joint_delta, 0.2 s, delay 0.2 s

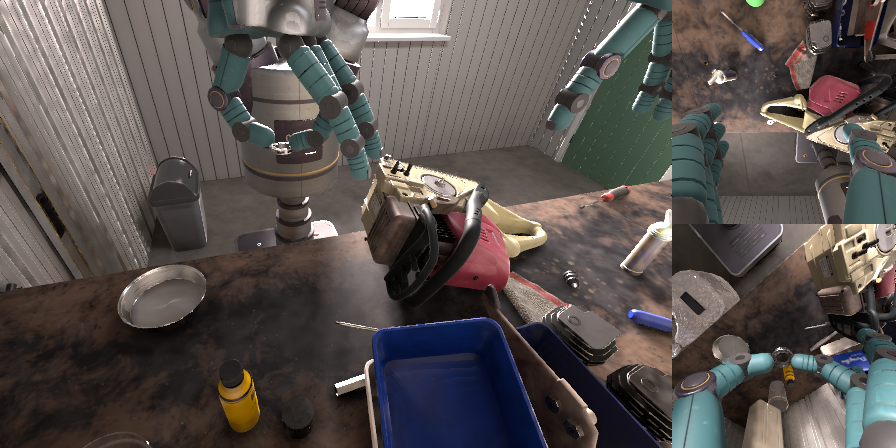R joints -15 24 -6 110 -22 45 -28, 643 -122 313, 10 5 -99, 60 79 10, 27, tips 0 -31 208, 37 132 229, 0 24 211, -37 132 229. L joints 1 30 -15 80 -13 67 81, 727 424 364, 0 0 -100, 0 -100 0, 202, tips 0 119 232, 37 -117 234, 0 -117 234, -37 -117 234. Torso joints 225. Camera 1110 -194 533, -75 26 -61, 30 95 4

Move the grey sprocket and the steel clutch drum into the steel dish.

R633475513521551439338485t500503499i500500500m500496497r500500500 L500500500501500499501500t500501500
